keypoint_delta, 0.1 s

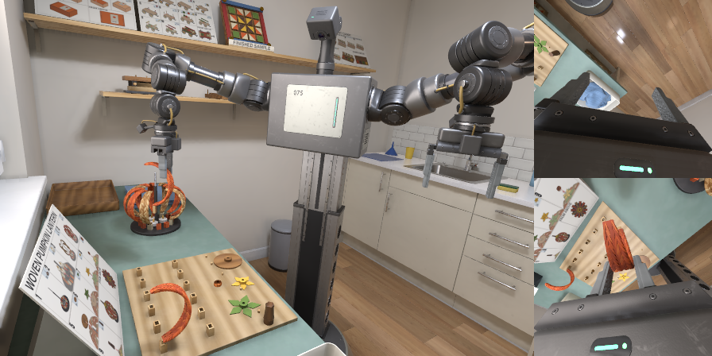R -304 252 938, 0 100 1, 6 -1 100, 36. L 422 156 629, 0 100 0, 90 0 -44, 110. Base. Camera 598, 2 25 97, 100 -7 0

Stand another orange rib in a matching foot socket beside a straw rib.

R497501502502499509501499490 L496499501501500500501501500 B500500448
